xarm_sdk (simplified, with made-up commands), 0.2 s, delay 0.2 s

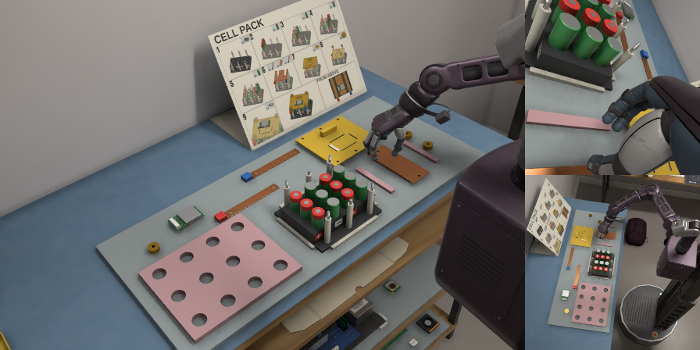R 490 -197 931, 0 1 -100, 45 90 1, 33, tips 13 16 105, 20 62 106, 5 62 105, -8 34 55, -18 33 50. Base. Camera -198 542 1708, 66 -39 -65, -54 -84 -4
arm.set_servo_cartesian([490.0, -197.4, 931.3, 179.6, -0.3, 153.6])
arm.set_gripper_position(349)
arm.move_thumb(12.6, 16.4, 104.6)
arm.move_index(19.6, 61.8, 105.5)
arm.move_middle(5.2, 62.3, 105.3)
arm.move_ring(-8.4, 33.7, 55.1)
arm.move_little(-17.5, 32.6, 50.3)
base.move(0.0, 0.0, 0.0)

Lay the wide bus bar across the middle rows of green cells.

arm.set_servo_cartesian([489.5, -220.3, 920.5, 179.3, -0.2, 172.0])
arm.set_gripper_position(354)
arm.move_thumb(12.7, 16.2, 104.6)
arm.move_index(19.4, 62.1, 105.5)
arm.move_middle(5.1, 63.0, 105.5)
arm.move_ring(-8.5, 33.6, 55.1)
arm.move_little(-17.3, 32.7, 50.4)
base.move(-0.1, 0.1, 0.0)
